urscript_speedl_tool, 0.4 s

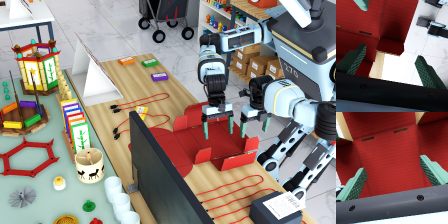R 216 919 1207, 10 95 -28, -94 0 -35, 99. L 350 889 1183, 0 100 1, 93 0 37, 92. Base. Camera 987, 1 56 83, 100 -1 0

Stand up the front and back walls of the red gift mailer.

speedl(in_tool([-0.007, 0.002, 0.019, 0.00, 0.00, 0.00]), a=5) # right
rq_move(25) # right
speedl(in_tool([-0.002, 0.000, 0.011, 0.00, 0.00, 0.00]), a=5) # left
rq_move(41) # left
set_base([0.000, 0.000, 0.000])
